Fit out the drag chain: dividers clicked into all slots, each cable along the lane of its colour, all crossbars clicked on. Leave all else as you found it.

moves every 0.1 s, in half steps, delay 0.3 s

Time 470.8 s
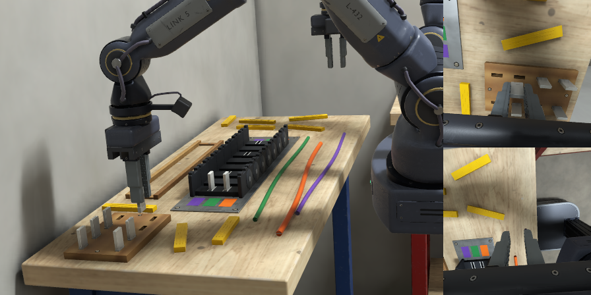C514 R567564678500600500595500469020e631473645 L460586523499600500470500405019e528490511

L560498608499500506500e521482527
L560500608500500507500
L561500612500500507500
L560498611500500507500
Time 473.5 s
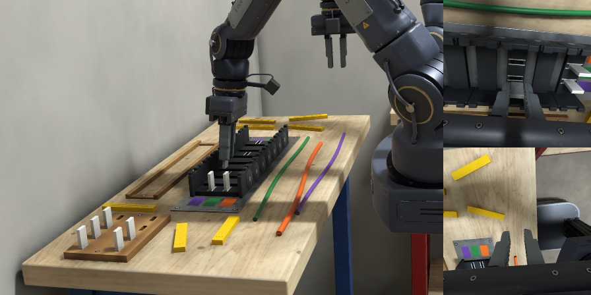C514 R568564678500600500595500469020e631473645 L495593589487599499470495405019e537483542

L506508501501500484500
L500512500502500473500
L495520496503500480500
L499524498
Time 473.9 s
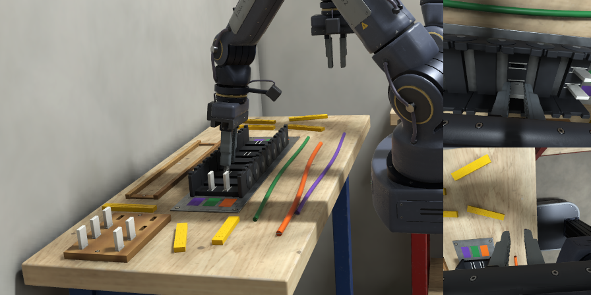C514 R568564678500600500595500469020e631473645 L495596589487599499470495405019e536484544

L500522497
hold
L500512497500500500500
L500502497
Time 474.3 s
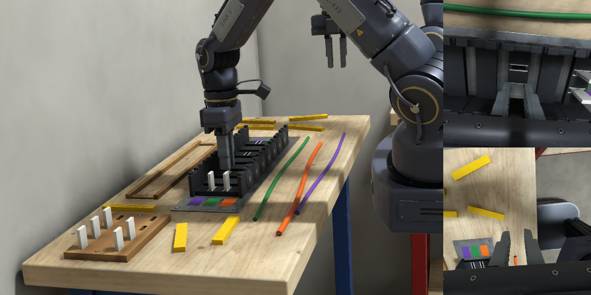C514 R568564678500600500595500469020e631473645 L495598590500600500470500405019e530488542

L500498497
hold
hold
hold
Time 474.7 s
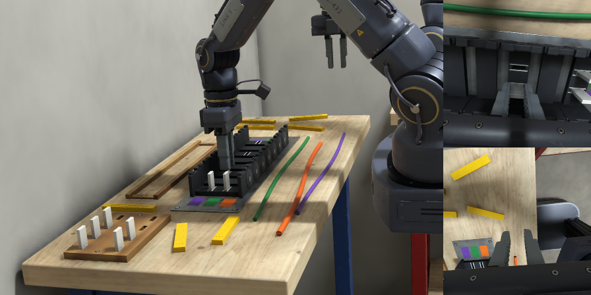C514 R568564678500600500595500468020e631473645 L495598590500600500470500405019e530488542

hold
L500496497
hold
hold
L500496497500500500515
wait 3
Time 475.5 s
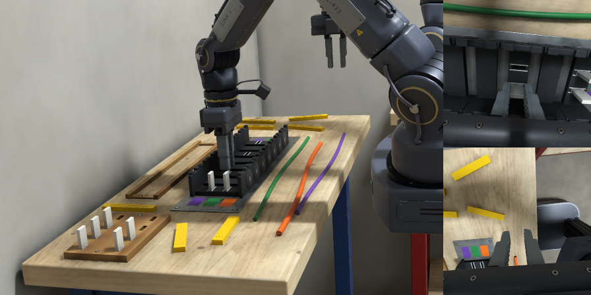C514 R568564678500600500595500469020e631473645 L495598590500600500470500405019e530488542

hold
hold
L502484499
L502460499
L487446480
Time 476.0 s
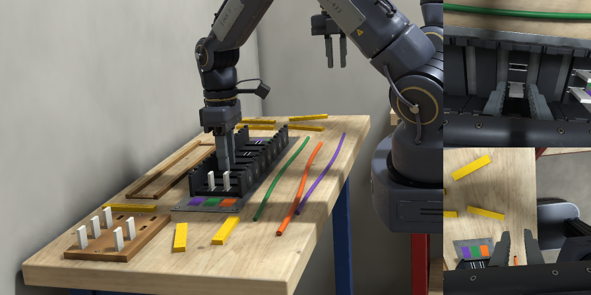C514 R568564678500600500595500469020e631473645 L495597589500600500470500405034e530488542

L461450446
L438466419
L429484408
L427496405
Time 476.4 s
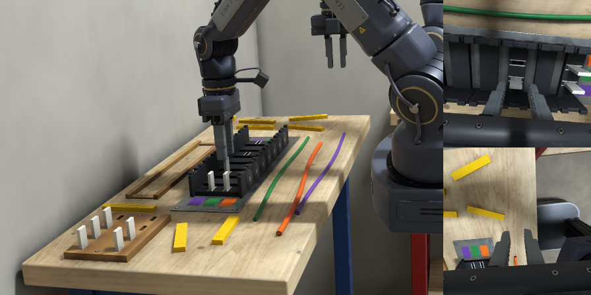C514 R568564678500600500595500469020e631473645 L494590588500600500470500405034e533485538

L426500403
L428498406
L430498405
L428500406
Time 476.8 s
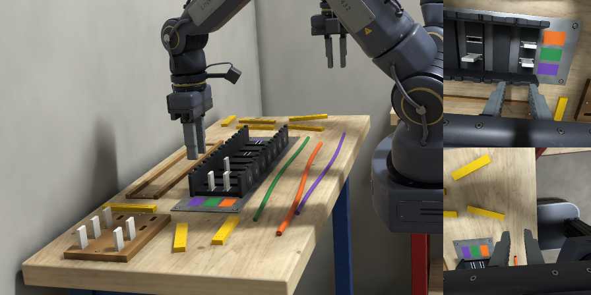C514 R568564678500600500595500469020e631473645 L479586569501600500470500405034e531486528

L426500403
L427500405
L428504406
L438512419
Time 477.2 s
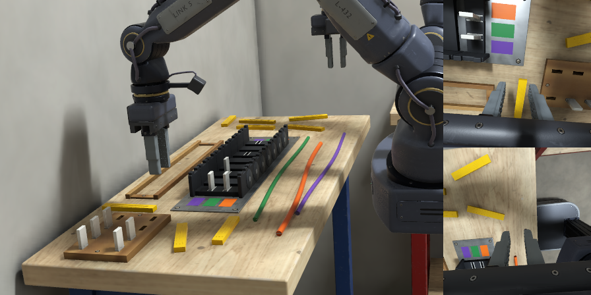C514 R568564678500600500595500469020e631473645 L463586549501600500470500405034e525490520

L456520440
L476518465
L490510487
hold
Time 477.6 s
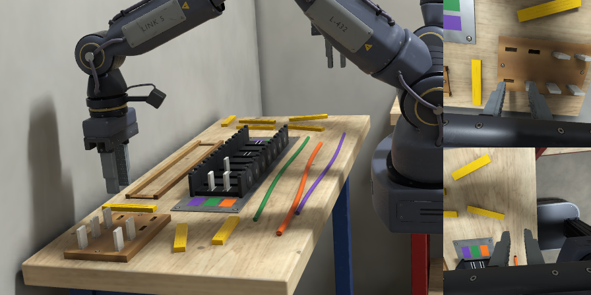C514 R567564678500600500595500469020e631473645 L447587529501600500470500405034e518499515

hold
hold
L502498499
L502502499
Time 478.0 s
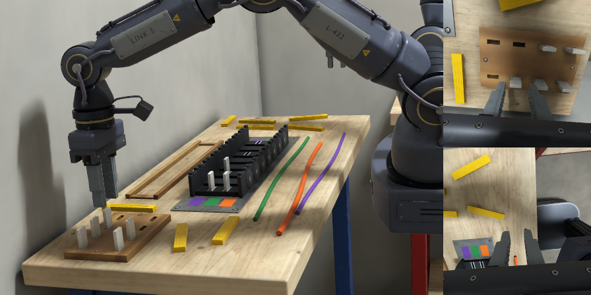C514 R568564678500600500595500469020e631473645 L444590525500600500470500405034e515502514

L501518502
L500536503
L500538503
L501528502501500502466
L503514500
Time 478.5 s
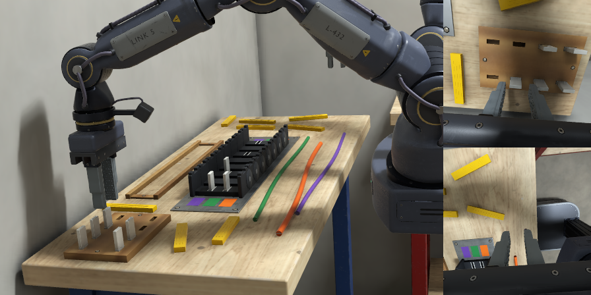C514 R568564678500600500595500469020e631473645 L444591525500600500470500405034e515503514

hold
hold
hold
hold
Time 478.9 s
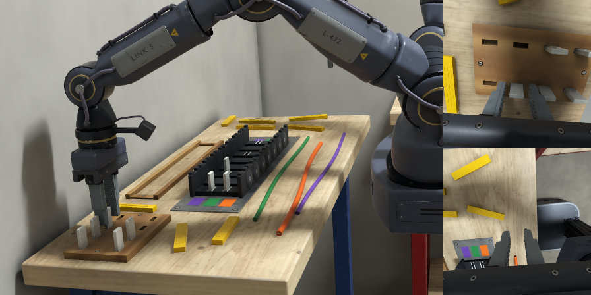C514 R567564678500600500595500469020e631473645 L443598525500600500470500405034e513505514

L500492500
L500468500
L504440502
L522426519
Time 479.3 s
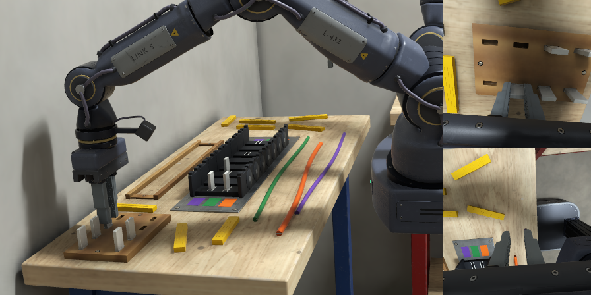C514 R568564678500600500595500469020e631473645 L443598525500600500470500405019e513505514

L542426538498500501500
L562450561498500504500
L577478577
L583494585501500504500
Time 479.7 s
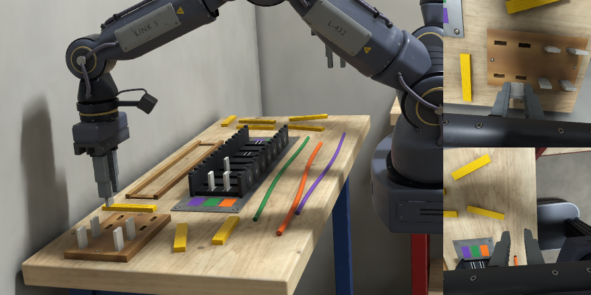C514 R567564678500600500595500469020e631473645 L446585528499600500470500405019e517500514

L582498583499500506500
L582498583499500506500e537470515
L583500585501500504500
L583500585501500504500
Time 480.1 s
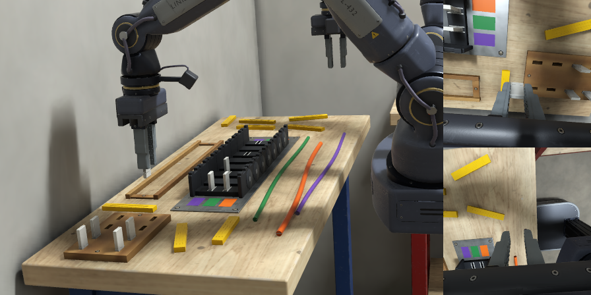C514 R568564678501600500595500469020e631473645 L462581545496600500470498405019e528488518

L582498583499500506500
L583498582499500506500
L585502584501500504500
L582512583501500504500
